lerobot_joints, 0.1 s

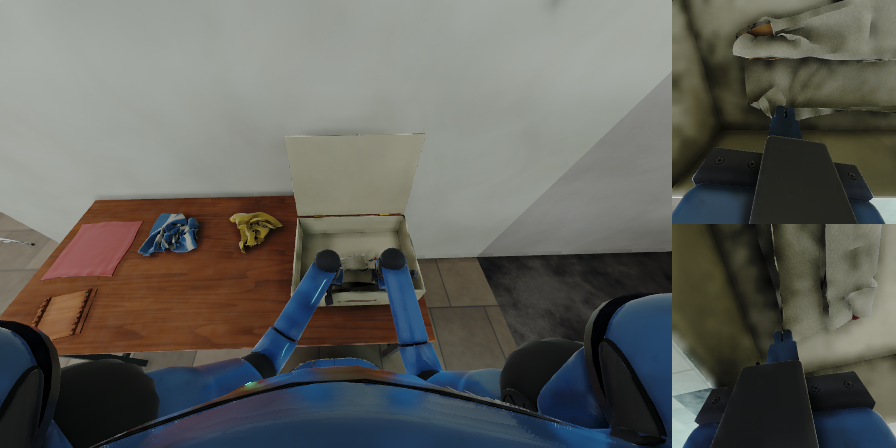R joints -6 -5 107 0 -96 -84, 423 -180 63, 10 0 -100, 100 -1 10, 1. L joints -33 5 96 -3 -96 21, 426 7 63, 10 0 -100, -20 -98 -2, 2. Torso joints 756. Base. Camera 104 -3 874, 60 -2 -80, -4 -100 0
{"right_j1.pos": -6.1, "right_j2.pos": -5.1, "right_j3.pos": 107.0, "right_j4.pos": -0.4, "right_j5.pos": -96.2, "right_j6.pos": -83.7, "right_grip.pos": 1, "left_j1.pos": -32.7, "left_j2.pos": 4.5, "left_j3.pos": 96.3, "left_j4.pos": -2.9, "left_j5.pos": -95.9, "left_j6.pos": 20.9, "left_grip.pos": 2, "t1.pos": 756.4, "forward.pos": 0.0, "left.pos": 0.0, "turn_left.pos": 0.0}

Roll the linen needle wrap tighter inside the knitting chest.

{"right_j1.pos": -6.5, "right_j2.pos": -7.2, "right_j3.pos": 109.4, "right_j4.pos": -0.5, "right_j5.pos": -96.3, "right_j6.pos": -83.3, "right_grip.pos": 1, "left_j1.pos": -33.9, "left_j2.pos": 2.7, "left_j3.pos": 98.8, "left_j4.pos": -3.1, "left_j5.pos": -96.6, "left_j6.pos": 23.2, "left_grip.pos": 1, "t1.pos": 756.4, "forward.pos": 0.0, "left.pos": -0.2, "turn_left.pos": 0.0}
